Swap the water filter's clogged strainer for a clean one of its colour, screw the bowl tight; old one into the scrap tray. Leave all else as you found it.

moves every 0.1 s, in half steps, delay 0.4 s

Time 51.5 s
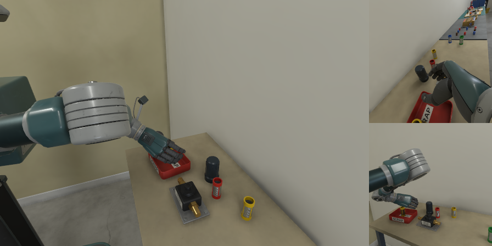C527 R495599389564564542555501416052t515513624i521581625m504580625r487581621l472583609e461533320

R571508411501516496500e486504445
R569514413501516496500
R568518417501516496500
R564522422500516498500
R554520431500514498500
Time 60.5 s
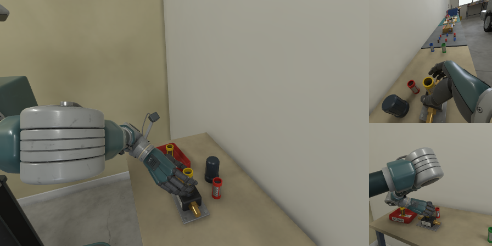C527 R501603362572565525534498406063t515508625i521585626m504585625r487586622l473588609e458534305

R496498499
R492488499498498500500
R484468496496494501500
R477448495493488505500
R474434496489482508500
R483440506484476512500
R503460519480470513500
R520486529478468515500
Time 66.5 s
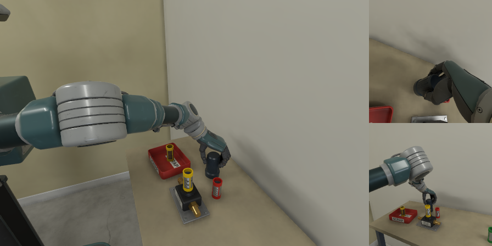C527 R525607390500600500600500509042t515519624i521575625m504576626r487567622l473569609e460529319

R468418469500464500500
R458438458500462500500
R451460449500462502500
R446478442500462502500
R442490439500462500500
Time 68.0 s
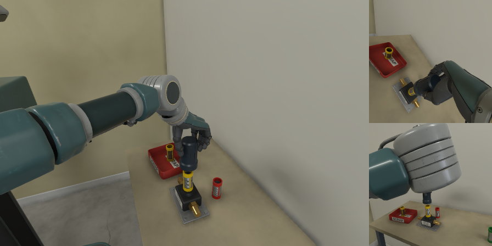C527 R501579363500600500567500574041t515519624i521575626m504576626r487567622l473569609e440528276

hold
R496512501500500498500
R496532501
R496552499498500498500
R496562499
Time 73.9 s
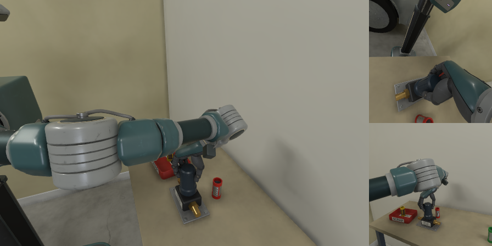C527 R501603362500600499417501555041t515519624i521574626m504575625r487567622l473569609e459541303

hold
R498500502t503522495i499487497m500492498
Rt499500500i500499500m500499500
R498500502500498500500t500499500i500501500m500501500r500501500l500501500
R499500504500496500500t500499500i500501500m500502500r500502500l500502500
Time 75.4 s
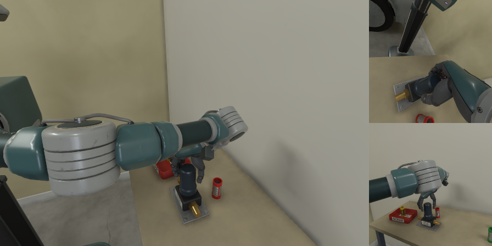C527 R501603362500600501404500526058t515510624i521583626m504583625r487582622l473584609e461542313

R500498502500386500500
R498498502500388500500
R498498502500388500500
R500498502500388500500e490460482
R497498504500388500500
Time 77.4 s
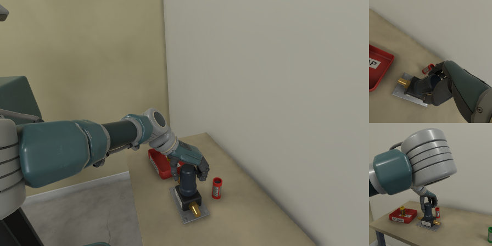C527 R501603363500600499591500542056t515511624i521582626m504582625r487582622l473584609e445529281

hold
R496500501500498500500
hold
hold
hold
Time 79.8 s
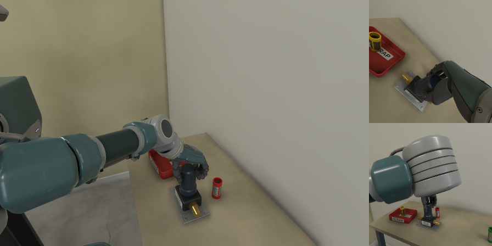C527 R501603362500600500590501543042t514519624i521576625m504576625r487571621l473572609e444532280

R504498501498614500500e542492599
R502498500498614500500e534488600
R502498498498614500500
R502498498498614500500
R500498498500614500500t507541485e517504581
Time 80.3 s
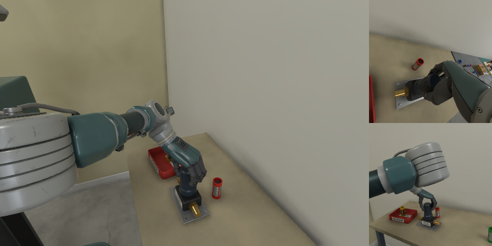C527 R501603363500600500587500451041t513519624i522575625m504576625r487568621l473571609e455531299

R499498496500614500500e511496576
R499498496498614500500e508504568
R499498496498614500500e506510557
R498498498500614500500
R496498497500614500500
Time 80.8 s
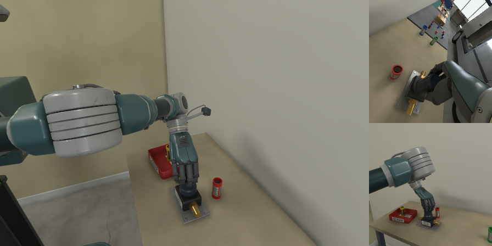C527 R502603363500600500509500400041t513519624i522575625m504576625r487568621l473571609e460531320

R496498497500614500500
R494498497500614500500t508541484
R494498497500614500500e502520474
R494498499500614500500
R494498499500614500500
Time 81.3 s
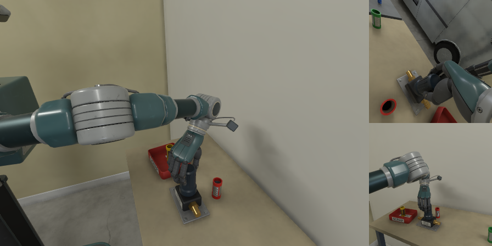C527 R502604362500600500422500437041t514519624i522576625m504576625r487568621l473571609e462537327

R494498499502616498500
R492498499502614498500
R492498501502598500500
R494498501502578500500
R493498503502548500500
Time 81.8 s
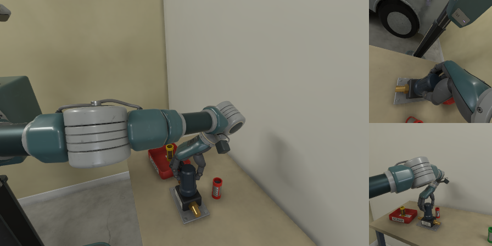C527 R502604362501600499404501529041t515519624i521576625m504575625r487568621l473571609e461540314

hold
hold
hold
R496498501500500500500
hold
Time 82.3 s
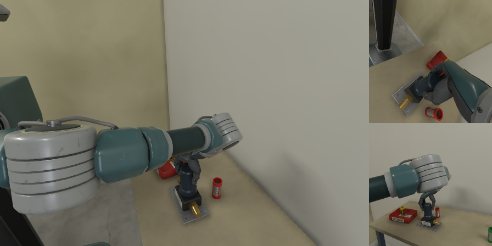C527 R501604362500600499435501576041t514519624i521576625m504575625r487568621l473571609e456538299

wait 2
Rt505528492i499483496m500491498
R493498503502500500500t501507499i500496500m500498500
Rt500499500i500501500m500501500r500501500l500501500
R496498501502498500500t500499500i500502500m500502500r500502500l500502500
R498498502502492500500t501500500i500502500m500502500r500503500l500503500
R498498502502482498500t501499500i500503500m500503500r500503500l500503500
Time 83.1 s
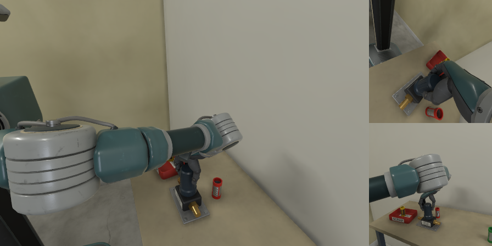C527 R501604362500600499435501576043t514518624i521576625m503576625r487568621l473571609e457538299

R499498504500462498500t501493500i500506500m501506500r500509500l500509500
R500498502500440500500t501492500r500511500l500511500
R502500502500416500500t500496500i500502500m500502500
R500500502500400500500t500501500
R500498502500390500500i500499500m500499500
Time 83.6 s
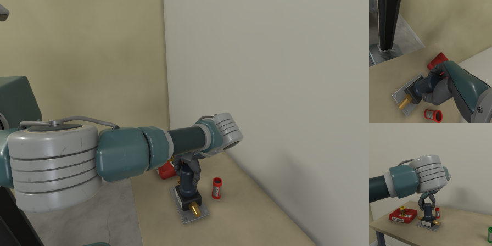C527 R501603362500600500425500566052t515514624i521580626m504580625r487574621l472576610e458539302

R498498502500388502500
R498498502500386502500e504488569
R500498502498386500500
R500496502498386498500
R498498502500388500500
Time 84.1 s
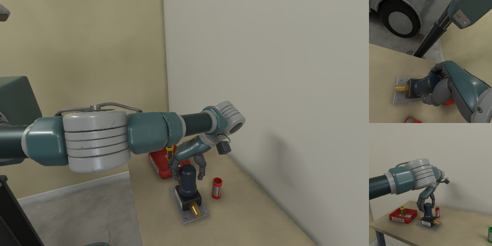C527 R502604362500600500401500488056t515511624i521582625m504582625r487582621l473584609e462541322

R498498502500388500500
R500500502500388500500
R499498504500388500500
R497498504500388502500e487462462
R495498503500388500500
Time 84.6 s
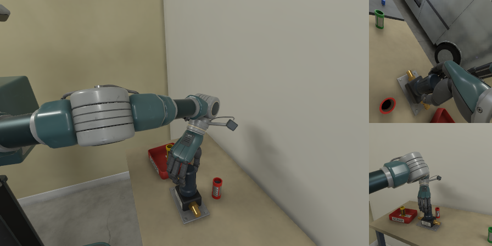C527 R502604362500600500455500411056t515511624i521582625m504582625r487582621l473584609e461534326

R495500503500388500500
R495500503500390500500
R495498503500390500500
R495498503500388500500e469492409
R495498503500388502500
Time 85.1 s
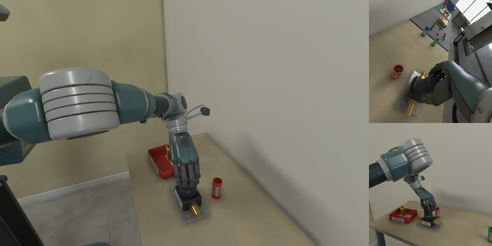C527 R502604363500600500549500413056t515511624i521582625m504582625r487582621l473584609e458525314

R496500501502388502500e463534394
R496500501502390500500
R496500497502400500500
R496498499502410500500
R498498502502420500500
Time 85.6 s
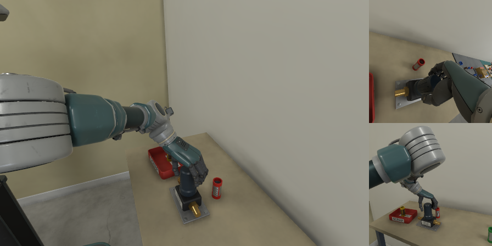C527 R501603363499600499600501492056t515511624i521582625m504582625r487582621l473584609e450525292

R498498500502426500500
R498500500500442500500
R500498500500468498500
R498498502500488498500
hold
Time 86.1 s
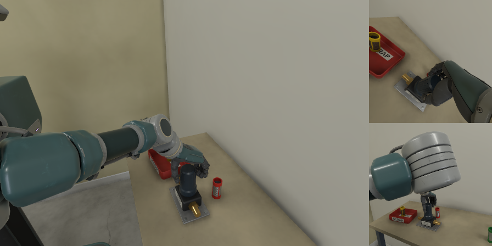C527 R501603363500600500577501564056t515511624i521582625m504582625r487582621l473584609e443531278

hold
R498500502t500502500i500498500m500498500r500498500l500499500
R498500502500502502500t500505500i500495500m500495500r500495500l500496500
R498500502t500505500i500495500m500495500
R498500502500504500500t500505500i500495500m500495500r500495500l500496500
R498500502500508500500t500504500i500495500m500495500r500495500l500496500
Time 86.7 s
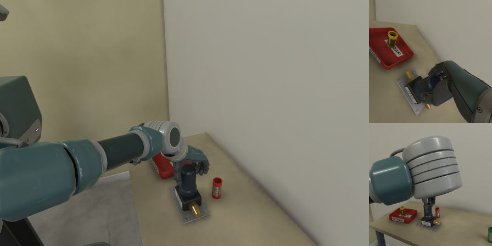C527 R501603363501600500566500575056t515511624i521582625m504582625r487582621l473584609e443532277

R498500502500518500500t500499500i500495500m500499500r500495500l500496500
R498500502498538500500t501508499m500498499r500496500l500494500e503502505
R498500502498560500500t503525495i499489498m500494498
R498500502498582500500t504539488i499481495m500490497e520518519
R500498502500598498500t505541486i499478494m500489497
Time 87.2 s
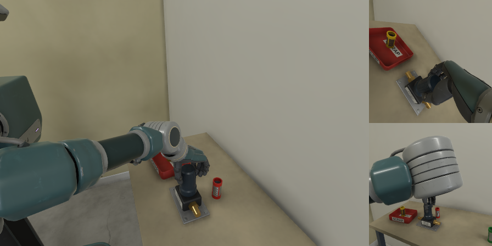C527 R501603363500600500570500572046t515515625i521576626m504576626r487574621l473578609e443532278

R502498502500608498500t505541485i499474493m501485496r500498500l500498500
R502498502498612498500r500497500l500497500
R502498502498614500500e547488596
R502498500498616500500
R502498500500614500500e534492598
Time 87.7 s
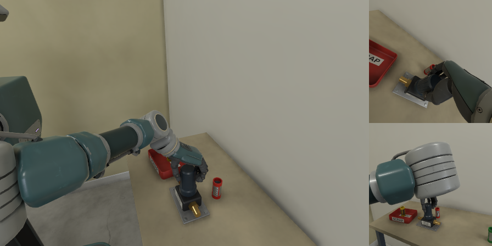C527 R501604363500600500599500517042t515519624i522576626m504576625r487571621l473573609e449533285

R502498498498614500500
R500498498498614500500e524508588
R500498498498614500500e518502587
R498498498498614500500e511498578
R498498498498614500500e506498572
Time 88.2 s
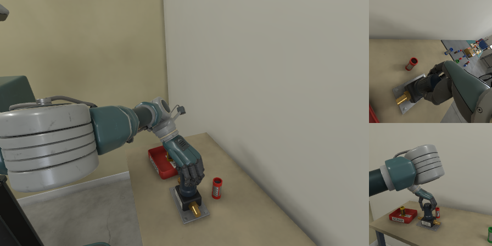C527 R502604363500600501569501428042t514519624i522575626m504576625r487568621l472570609e458532308

R496498497500616500500e506510555
R496498497500614500500t507541485
R496498497500614500500
R494498499500614500500
R494498499500614500500
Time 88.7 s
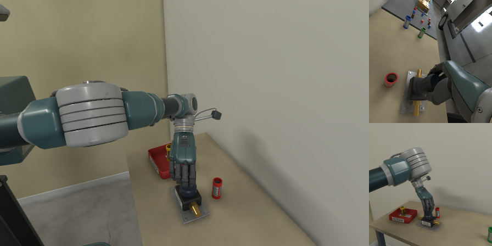C527 R502604362500600500479500402041t514519624i522575626m504576626r487568621l472570609e461532326

R494498499500614500500
R494498499500614500500e498514455
R494498501502616500500
R494500501502616500500
R494500501502614500500
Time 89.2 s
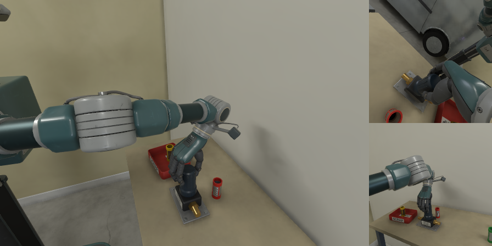C527 R502604362500600499407500463042t515519624i522575626m504576625r487568621l472570609e462540324

R493498503500598500500
R493498503502578500500t508541485
R495498503502548500500
R495498503
hold
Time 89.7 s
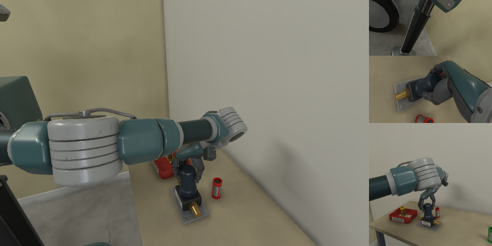C527 R501604362500600499417501556042t514519624i522575626m504576625r487568621l472570609e459540304

hold
R496498501500500500500
hold
hold
hold
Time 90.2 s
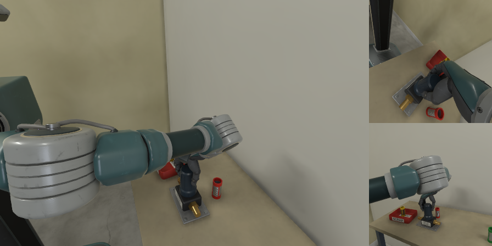C527 R501604362499600499436500577042t516519624i522575626m504575625r487568621l472570609e457539298

Rt504528492i498483496m500491498
R496498501502500498500t501507499i499496499m500498499
R495498503504498499500t500499500i500501500m500501500r500501500l500501500
Rt500499500i501501500m501501500r500502500l500502500
R498498502502492500500t501499500i501502500m501502500r500503500l500503500
R498498502500484500500t501499500i500503500m500503500r500503500l500503500
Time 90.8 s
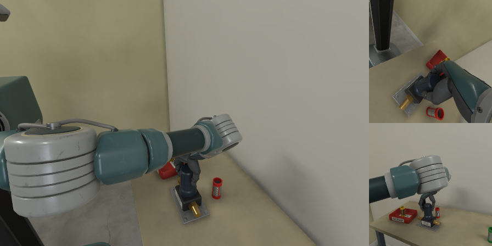C527 R501604362499600498436501576042t516518624i521575626m504576625r487568621l472570609e457539299

R500498502500462500500t501493500i500506500m500507500r500509500l500509500
R500500502500440500500t500494500m500507500r500511500l500509500
R500500502500416500500t499497500i499502500m500503500l500508500
R500500502500398500500m500499500l500505500
R500498502500390500500t499501500
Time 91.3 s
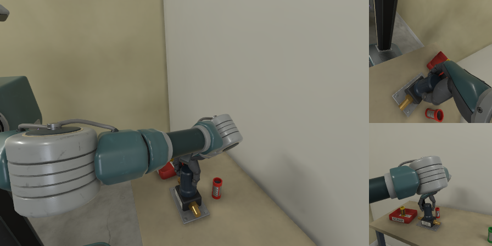C527 R501604362500600500429500571049t516515625i522579626m504579625r487572621l472573610e458540302

R500498502500388500500t500501500m500498500
R500496502500388500500t500501500
R500498502500386500500e499478548
R500498502500386500500
R498498502500386500500
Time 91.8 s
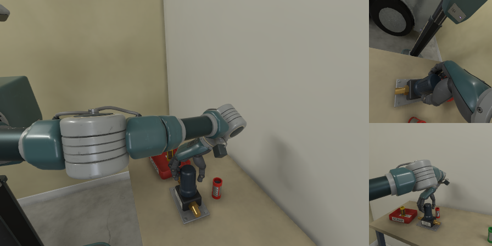C527 R502604362500600500400500499057t515511625i521582626m504583625r487582621l472584610e462542321

R498498502500388500500
R498498502500388500500
R497498504500388500500
R497498504500388500500e488462460
R497498504500388500500
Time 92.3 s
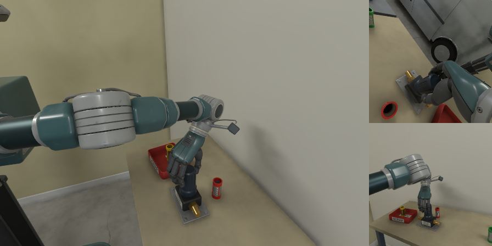C527 R502604362500600500446500416056t515511625i521582626m504582626r487582621l472585610e462535326

R497498504500388500500
R495500503500388500500
R495500503500388500500
R495500503500388500500e468492411
R495498503502388500500
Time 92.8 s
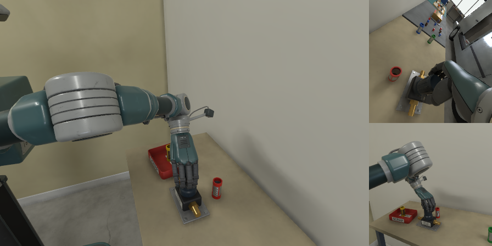C527 R502604363500600500540500408056t515511625i521582626m504582625r487582621l472585610e458526314

R493498503502388502500e462530396
R496498501502390500500
R498500498502400500500
R498500500502410500500
R498498500502420500500
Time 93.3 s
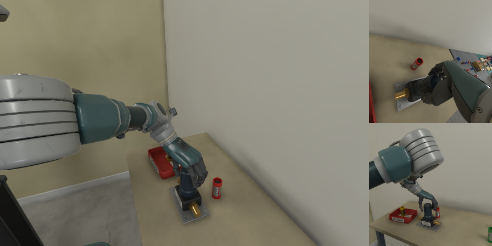C527 R501604363500600500598500482056t515511625i521582626m504582625r487582621l472585610e450526292

R498498500502426500500
R498498500500442500500
R498498502500468498500
R498500502
R498500502500498500500
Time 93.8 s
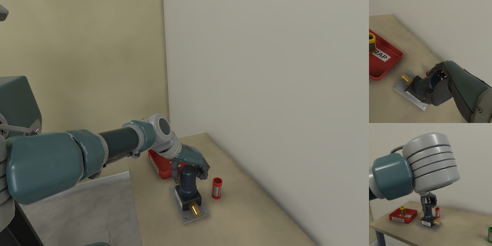C527 R501604363500600500581500559056t515511625i521582626m504582626r487582621l472585610e443531278

hold
hold
Rt500501500i500499500m500498500r500498500
R496498499500502500500t500505500i500496500m500495500r500495500l500497500
Rm500495500
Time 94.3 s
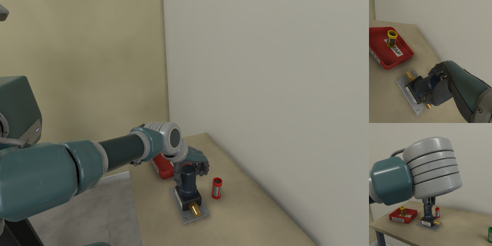C527 R501604363500600500567500575056t515511625i521582626m504582626r487582621l472585610e443532278

R498498502500502500500t500505500i500495500m500495500r500495500l500497500
R498500502500504500500t500504500i500495500m500495500r500495500l500497500
R498500502500510500500t500499500i500494500m500500499r500495500
R498500502500524500500t500500499i500498500m500499500r500495500l500496500
R496500501498542500500t501516497i500492498m500495498r500496500l500492500
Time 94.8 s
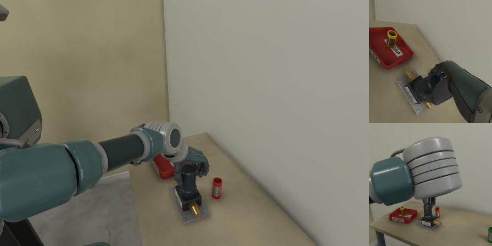C527 R501604363500600500567500574047t515516625i521578626m504577626r487577621l472581610e443532277

R496500501498566500500t503533492i499484496m500490498e513520510
R498498502498584500500t505542486i499477494m500487497
R502498502500600498500m500487496
R502498502500606498500t505540486i499474493m500484496r500498500l500498500
R502498502500610498500
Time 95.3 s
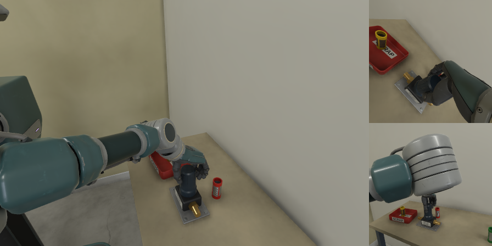C527 R501604363499600499585501553043t514518624i521575625m504576625r487570621l472573610e444532279

R502498500498612500500
R502498500498612500500
R502500500498612500500e534496598
R500498498498612500500
R500498498498612500500t506541485e522502588
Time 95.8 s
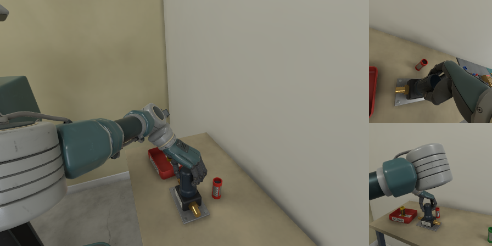C527 R501604363500600500594500466041t514519624i521575626m504575626r487568621l472570610e454533295

R498500498500612500500e515500579
R498498498498612500500e511498578
R496500497498612500500e506498570
R496500497498612500500
R496498497500612500500
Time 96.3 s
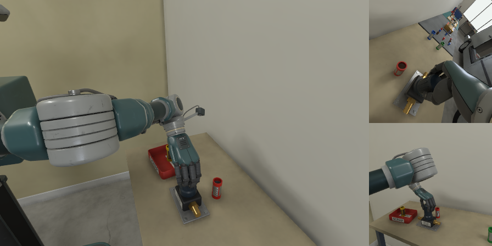C527 R502604363500600500526500403041t514519624i521575626m503575626r487568621l472570610e460533316

R496498499500612500500
R496498499500612500500e505532509
R494500499500612500500
R494498499500604500500
R494498499500592500500
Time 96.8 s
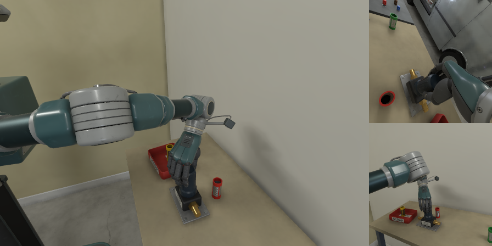C527 R502605362500600500436500423041t514519624i521575626m503575626r487568621l472570610e462537327

R494498501500574500500
R494498501500562500500
R496498501500550500500
R496498501502542500500
R495498503502534500500
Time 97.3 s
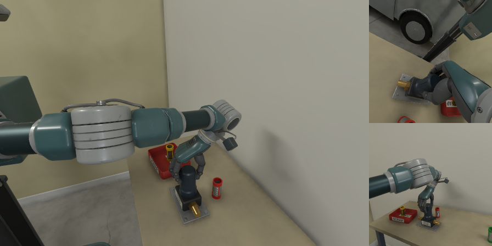C527 R502605362500600499400500496041t514519624i521575626m503575626r487568621l472570610e462541320

R495498503502532500500t507540485m501485495
R495498503500532500500
R495498503500532500500
R495500503502530500500
R495500503502530500500t510540485
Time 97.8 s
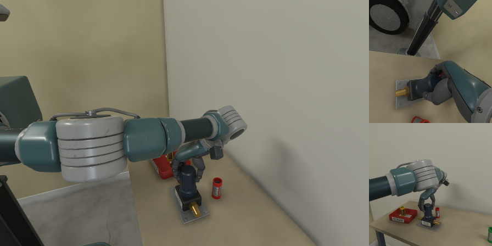C527 R501605362500600499405500531041t513519624i522575626m504576626r487568621l472570610e461542313

R495498503500532500500
R495498503500532500500
R495500503502526500500
R495500503502518500500
R495498503500514500500t513541485i497475493
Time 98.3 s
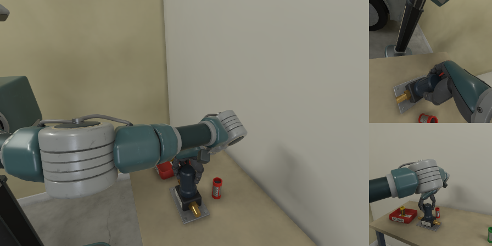C527 R501605362500600499416500554041t512519624i522575626m504576626r487568621l472570610e459541306

R495498503500512500500
R495500503500512500500
R495500503500512500500
R497500504500512500500
R497500504502512500500t515542484i498476493
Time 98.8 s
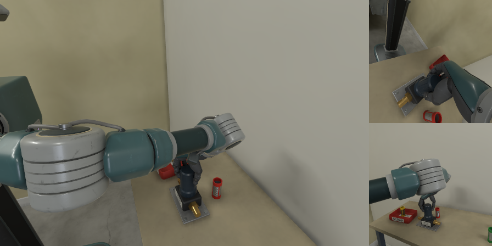C527 R501605362500600499425500566041t512519624i522574626m504575626r487568621l472570610e458541302

R497500504502514500500
R497500506500514500500
R498498502500498500500t517542484m500484495
hold
hold
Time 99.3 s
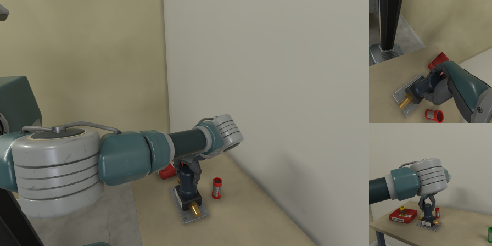C527 R501605361499600500431500572041t510519624i522574626m504576626r487568621l472570610e457541300

hold
Rt517542484
hold
R497498504500512498500t510540485
R499498504500520500500t505538485
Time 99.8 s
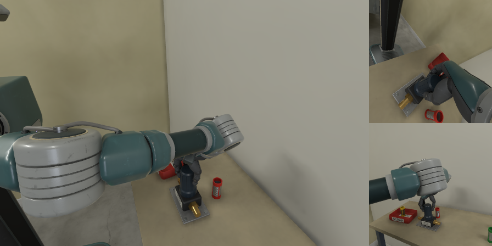C527 R501605361499600499429500570042t512518624i522574626m504576626r487568621l472570610e457541300

R497498504500524500500
R499498504500524498500t505539485r501495499
R499498504500524498500
R498498502500500500500
hold
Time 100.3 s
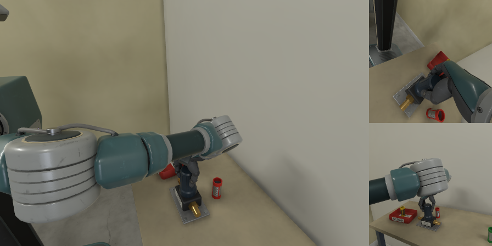C527 R500605361499600499435500576039t519520624i521573625m504576625r487568621l472570610e457541298

hold
hold
hold
hold
R497500504500512498500
